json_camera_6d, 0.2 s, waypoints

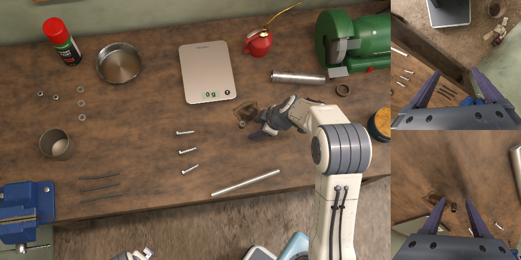R 186 -5 1232, -29 18 94, -38 88 -28, 49. L -132 327 919, 0 30 95, -60 76 -24, 80. Camera 1210, 0 -30 -95
{"right": {"position": [0.186, -0.005, 1.232], "rotation": [0.882, 0.434, 0.185, -0.376, 0.883, -0.282], "gripper": 0.049}, "left": {"position": [-0.132, 0.327, 0.919], "rotation": [0.799, 0.575, -0.178, -0.602, 0.761, -0.242], "gripper": 0.080}}

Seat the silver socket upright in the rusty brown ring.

{"right": {"position": [0.165, -0.014, 1.239], "rotation": [0.881, 0.435, 0.187, -0.376, 0.883, -0.281], "gripper": 0.049}, "left": {"position": [-0.131, 0.327, 0.919], "rotation": [0.799, 0.575, -0.178, -0.602, 0.761, -0.242], "gripper": 0.080}}
